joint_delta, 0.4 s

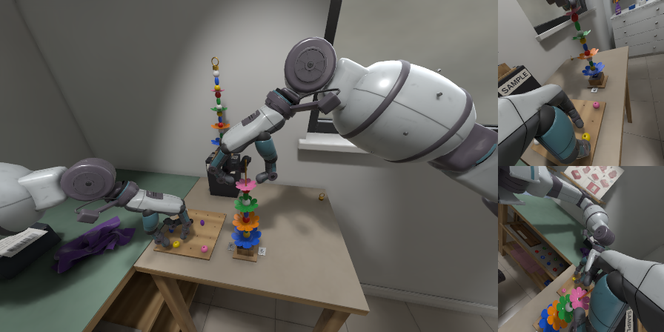R joints 122 30 -64 111 110 -79 -22, 570 77 1044, 0 0 -100, -26 96 0, 29, tips 24 24 134, 24 92 135, 9 54 93. L joints 101 86 -70 130 99 -52 -8, 538 284 847, -10 -9 -99, -64 77 0, 14, tips 21 -34 153, 23 -82 155, 9 -54 93. Torso joints 293. Base. Head 10 30. Camera 263 15 1268, 85 15 -50, 17 -99 0

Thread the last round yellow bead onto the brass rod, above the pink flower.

R513488510474511484495499t500500500i500500500m500500500 L500500500500500500500499t500500500i500501500m500500500 B500500500
